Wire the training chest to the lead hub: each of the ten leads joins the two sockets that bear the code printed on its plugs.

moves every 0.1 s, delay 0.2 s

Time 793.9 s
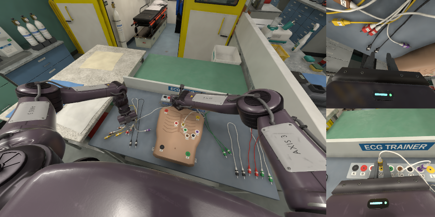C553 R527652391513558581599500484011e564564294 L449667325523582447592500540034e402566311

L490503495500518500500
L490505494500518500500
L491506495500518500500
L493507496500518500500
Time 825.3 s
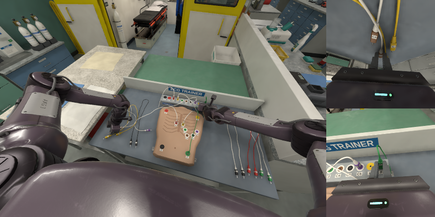C553 R576660379522556580596500473012e601573276 L407680330452586482535500406012e404562314

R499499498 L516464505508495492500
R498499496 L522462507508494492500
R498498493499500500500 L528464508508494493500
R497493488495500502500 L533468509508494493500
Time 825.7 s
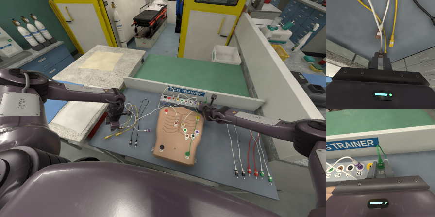C553 R576660378521557579597500474022e601572274 L414666332463592490542507410013e393554306

R497485482490501504500 L538472509508494492500
R500476476487501504500 L541478509509494492500
R505470471485501504500e517480487 L543482509509495492500
R511470467484501505500e517479485 L545485509508495492500
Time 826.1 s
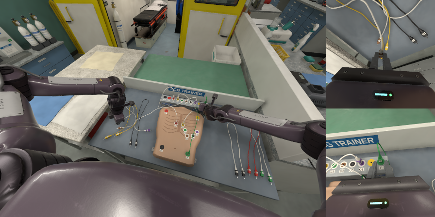C553 R575656372520566573596501473022e607568270 L430653337475597499552513415012e392550305

R516473463484501505504e517480482 L546485509508494492500
R519483458483501505500 L546486509509494492500
R520493455483502505500 L546487508509495492500
R521502454484502505500 L545489508508495492500
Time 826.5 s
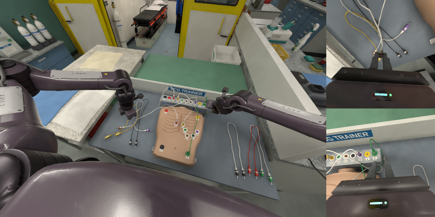C553 R580643357515582555596502472022e615559261 L450645341486598510561517422012e398548309

R521507454484501505500 L546489508509494492500e524495515
R520510454483501506500 L547491507509494492500
R520510454484501506500 L547491506509495492500
R520509455484501505500 L546493505508495492500
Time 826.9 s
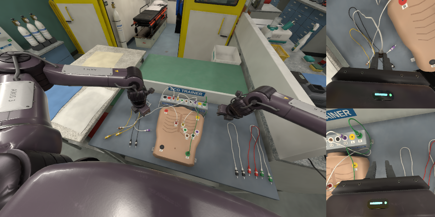C553 R590645337508594533595502470026e621557252 L471640345496597523569519430012e408546316

R519509454484501504500e505495488 L546494505509495492500
R519509454484501505500 L547495505509494492500
R520510455484501505500 L548495504509494492500
R520512455484501505500 L548496503509495492500
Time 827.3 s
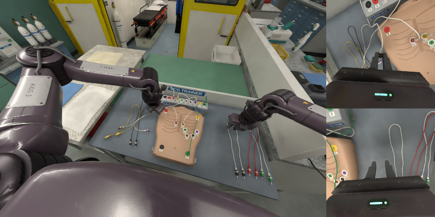C553 R599649317501599510595502468026e623555244 L493637347505594535577519439012e421548322

R519514456484501505500e501501497 L548497504509495492500
R519517456484501505500e500498503 L547496507509494492500
R518518458484501505500e498497509 L545497511509494492500
R518521459484501505500e496504512 L542498519509495492500
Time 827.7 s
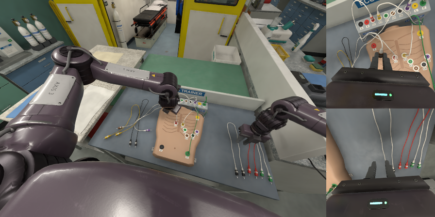C553 R607655297492599486594502466026e624556241 L514636350512587548584517448012e439550325

R517523461485501505500e495509515 L537498527509495492500
R515524465485501504500 L529500535508495492500
R512521470485501504500 L522501541509495492500
R508516477487500504500 L515502545509495491500
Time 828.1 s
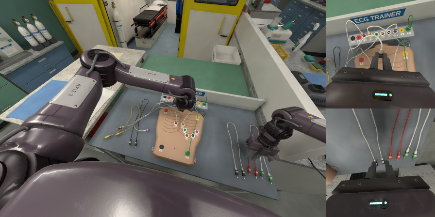C553 R615665279484592463593502463026e622559247 L533635359517578560590512458012e451553325

R505511484490500503500 L510505546509495492500e513507498
R502505492494500502500 L508514541509495492500
R500501497 L507523533509495492500
L502529521508495493500
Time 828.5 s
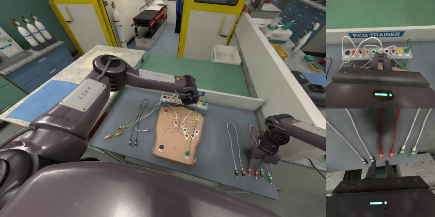C553 R619672271479582447593500463026e617565255 L540637379520567571594506467012e457558323

R499499499500500499500 L499528510506496495500
L497522502504498497500
R498499499 L497514500
L498506499
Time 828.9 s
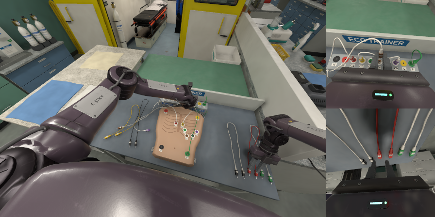C553 R620672271479582447593500463026e617565256 L542649387521558579597500474012e462566321

hold
hold
hold
hold
R498498499 L497499499
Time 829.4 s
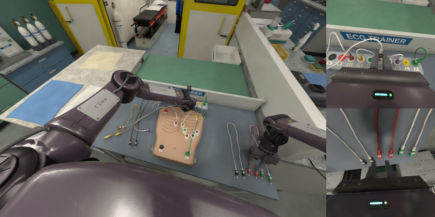C553 R620672271479582447593500463026e617565256 L542652387521557579597500474012e462567321

R497498499 L497498499
L497498499
hold
hold
hold
